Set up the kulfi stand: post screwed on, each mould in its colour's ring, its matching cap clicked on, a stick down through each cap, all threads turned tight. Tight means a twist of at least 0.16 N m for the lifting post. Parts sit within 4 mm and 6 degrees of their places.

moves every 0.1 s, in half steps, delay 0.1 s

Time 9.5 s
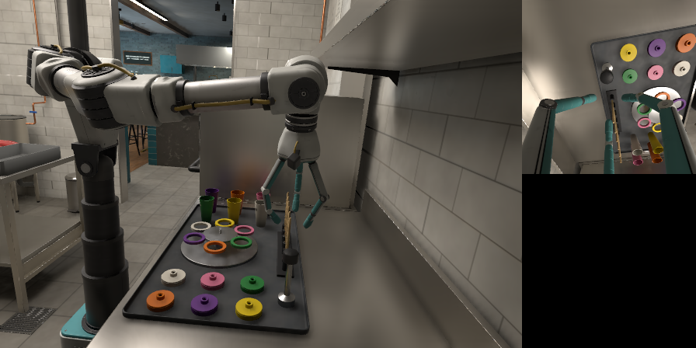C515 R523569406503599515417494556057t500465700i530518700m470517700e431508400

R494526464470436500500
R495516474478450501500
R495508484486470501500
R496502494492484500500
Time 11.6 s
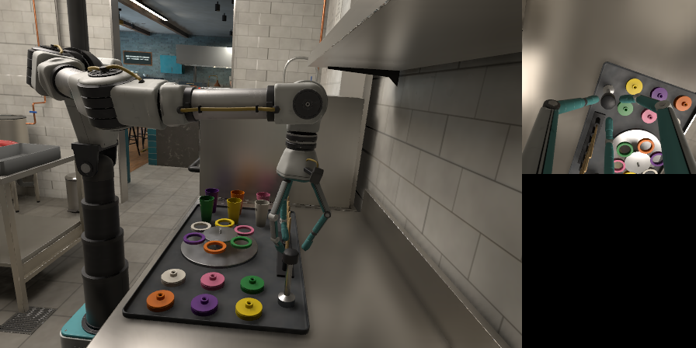C515 R522581400500600500403500525044t500472700i524514700m475514700e432511402

R496516504t500506500i495497500m505497500
R496506502t500506500i495497500m505497500
R496502502t500501500i495497500m505497500
Ri500499500m505497500
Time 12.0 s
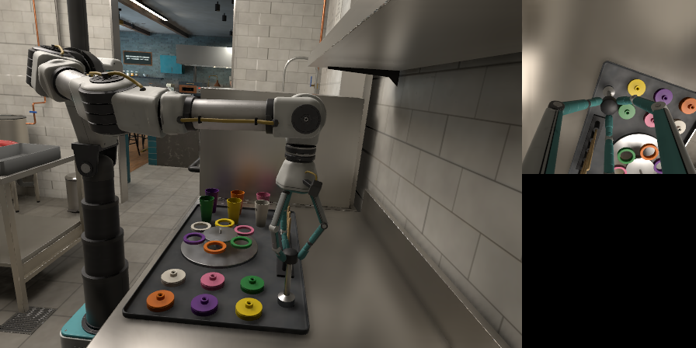C515 R522584400500600500403500525030t500479700i519511700m481511700e432512402

Rt500508498i493496498m507496498
Rt500518494i481489493m518490493
Rt500525491i472484488m526485488
Rt500519494i477486491m521487491
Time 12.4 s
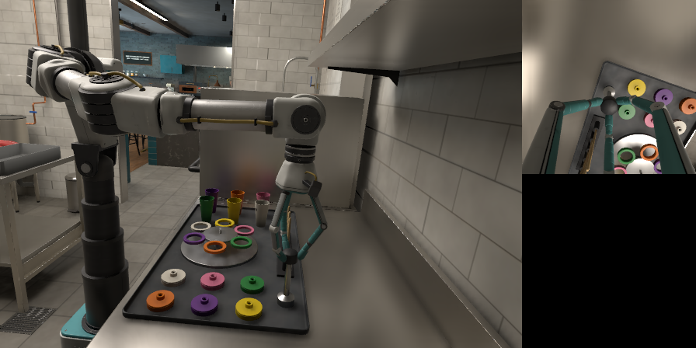C515 R522584400500600500403500525027t500481699i518511700m483510700e432512402

Rt500517494
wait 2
R498484502
R494472506500494500500
R483462523500460500500
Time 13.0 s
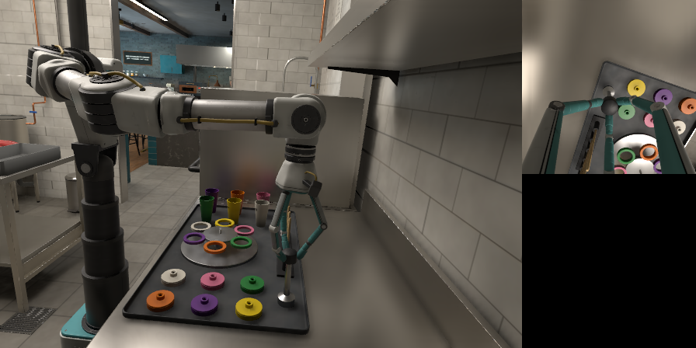C515 R522583400500600500403500524027t500481699i518511700m483510700e432511401

R466460544500422500500t500519494i474483489m524486490
R446454567500394500500t500517495i477485490m521487491
R433452584500382500500t500519494i474484489m524486490
R425450594500378500500t500522493i471482487m527484488
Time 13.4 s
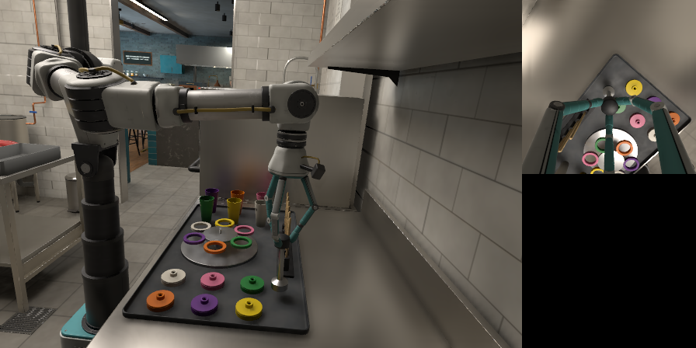C515 R515576409500600499404500473027t500481699i518511700m484510700e426510396

R423450600500376500500t500524492i468480485m530482486
R421454600502376502500
R422458602502378502500
R422468602500378502500
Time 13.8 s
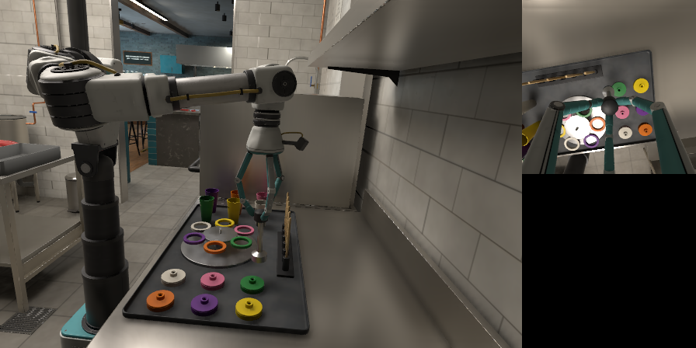C515 R502569425501600500446500416026t500481699i518511700m484510699e420509391

R420476605500378502500
R420484605500376502500
R420488605502376502500
R423492598500378502500
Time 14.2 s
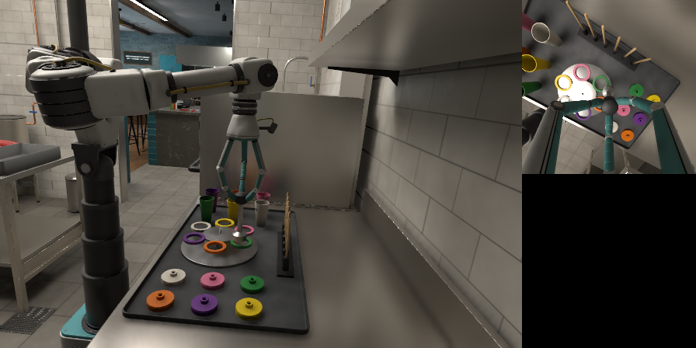C515 R489566442501600499515499401026t500481699i518511700m484510699e419508390

R429492588500378502500
R442494573500378502500
R455494557500384502500
R472496536500416502500
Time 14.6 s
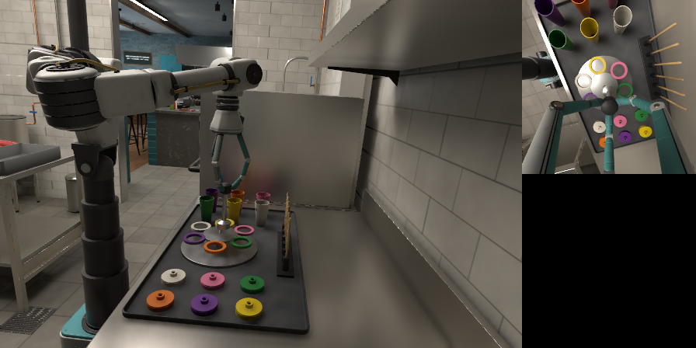C515 R479566455500600499576499435026t500481699i518511700m484510699e420509391

hold
hold
R498496504502496500500
hold
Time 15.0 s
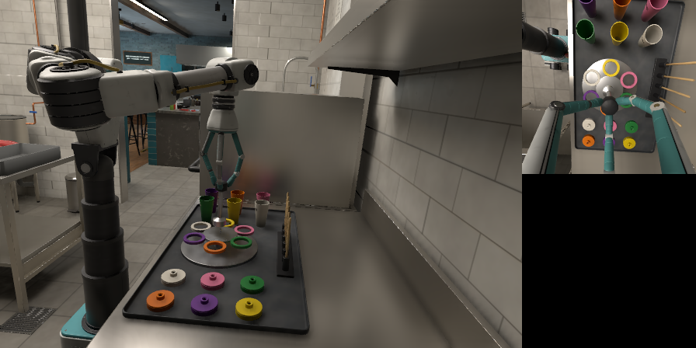C515 R477566457500600500587500451026t500481699i518511700m484510699e421509391

hold
hold
R498498500
R498502500498500498500
R496506500498500496500
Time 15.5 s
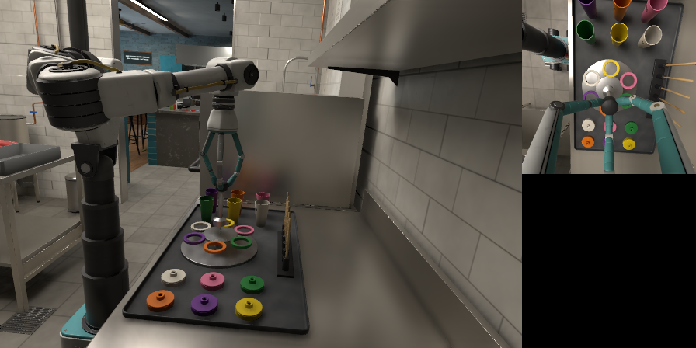C515 R477566457500600500587500451026t500481699i518511700m484510699e420509391

R496510500
R496510500
R498510502
R498510502
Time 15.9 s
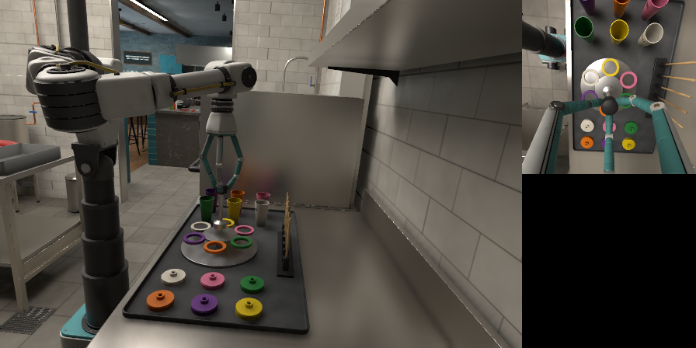C515 R477568457502600499587498451026t500481699i518511700m484510699e420510391

R498510504
R498510504
R498496502
hold
